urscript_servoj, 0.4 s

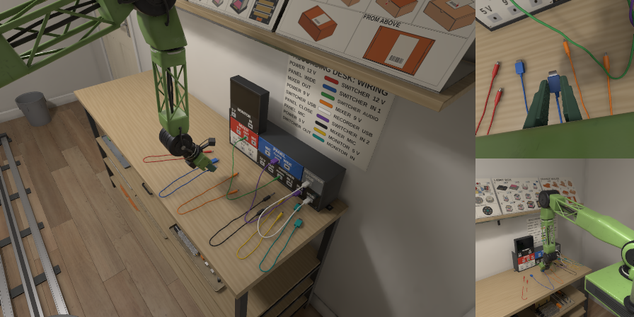R joints -8 70 113 4 -38 0, 873 108 877, 56 4 -83, 7 -100 0, 20. Torso joints 971. Base. Camera 483 -692 1676, 41 65 -65, 85 -53 1
servoj([-0.1458, 1.2290, 1.9736, 0.0733, -0.6597, 0.0061])
rq_move(207)
set_torso([0.971])
set_base([0.000, 0.000, 0.0000])

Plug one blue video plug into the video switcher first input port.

servoj([-0.0148, 1.1814, 1.9499, -0.0667, -0.5898, -0.0019])
rq_move(255)
set_base([0.000, 0.000, 0.0002])
